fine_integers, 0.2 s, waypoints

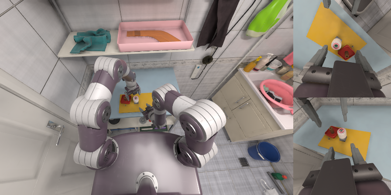R 389 11 964, 73 44 -52, 52 -86 -1, 54. L 479 93 993, 0 0 -100, -52 86 0, 90. Base. Camera 11 -1 1719, 53 -1 -85, -2 -100 0
38913,1092,96393,-24379,-6714,-13593,5362,47889,9266,99263,-8416,30265,1,9000,0,0,0

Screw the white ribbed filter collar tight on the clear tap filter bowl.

38925,1087,96377,-24393,-6714,-13590,5362,45875,9779,100433,-8449,30336,6,9150,3,-8,-1
